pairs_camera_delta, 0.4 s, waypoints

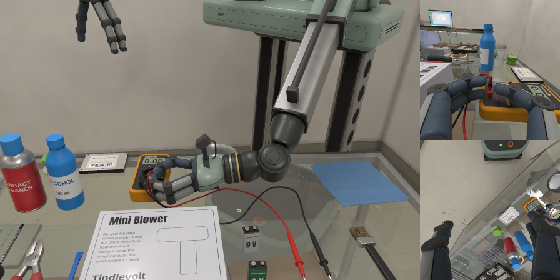R -260 -233 778, 0 87 50, 77 32 -55, 126, tips 0 -75 146, 12 74 147, -12 74 147. L -118 77 660, -99 13 4, -3 -50 87, 12, tips 0 15 130, 12 -13 131, -12 -14 131. Camera 444, 0 -87 -50

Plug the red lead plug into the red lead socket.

R: position x=+0 y=+0 z=+0 | L: position x=+37 y=-32 z=-18 rotation rx=-0.5 ry=+0.1 rz=-0.1 grip=+35 thumb thumb_x=+0 thumb_y=+17 thumb_z=+0 index index_x=+0 index_y=-20 index_z=+0 middle middle_x=+0 middle_y=-16 middle_z=+0
